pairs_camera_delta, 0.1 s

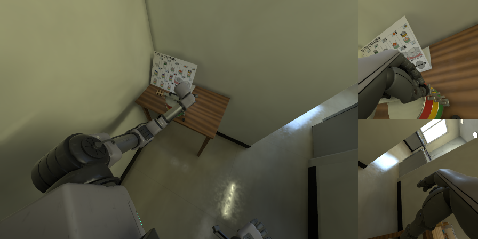R 318 511 545, 44 60 67, 78 -62 5, 96, tips 15 -12 123, 26 105 124, 5 106 125, -16 106 122, -40 102 103. L 43 -150 862, 0 49 87, -12 86 -49, 6, tips 15 -35 125, 21 -55 124, 5 -56 124, -11 -40 66, -27 -38 59. Base. Head 55 60. Camera 883, 0 -50 -87

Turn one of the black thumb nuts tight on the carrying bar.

R: position x=-1 y=+0 z=+0 rotation rx=-0.1 ry=+0.1 rz=+0.0 thumb thumb_x=+0 thumb_y=+0 thumb_z=+0 | L: position x=-3 y=+7 z=+3 rotation rx=-0.5 ry=+16.0 rz=+27.7 grip=+1 thumb thumb_x=+0 thumb_y=-2 thumb_z=+0 index index_x=+0 index_y=-3 index_z=+1 middle middle_x=+0 middle_y=-3 middle_z=+2 ring ring_x=+0 ring_y=+0 ring_z=+0 little little_x=+0 little_y=+0 little_z=+0 | base forward=+0 left=+0 turn_left=+0.0
